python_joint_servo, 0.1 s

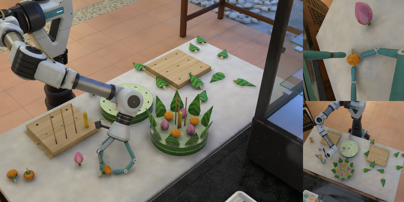R joints 103 17 -123 80 75 -90 -40, 736 -235 -1, 18 -62 -77, -20 74 -64, 49, tips 0 -31 168, 27 15 167, -26 16 168. Torso joints 269. Base. Camera 1524 -712 1056, -58 52 -62, 67 74 -1
arm.servo_j([1.802, 0.289, -2.154, 1.398, 1.302, -1.567, -0.692])
arm.gripper.move(0.049)
arm.move_thumb(0.000, -0.031, 0.168)
arm.move_index(0.027, 0.015, 0.167)
arm.move_middle(-0.026, 0.016, 0.168)
torso.move(0.269)
base.move(0.000, 0.000, 0.000)

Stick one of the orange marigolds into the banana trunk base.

arm.servo_j([1.799, 0.293, -2.156, 1.400, 1.295, -1.561, -0.689])
arm.gripper.move(0.048)
arm.move_middle(-0.027, 0.016, 0.168)
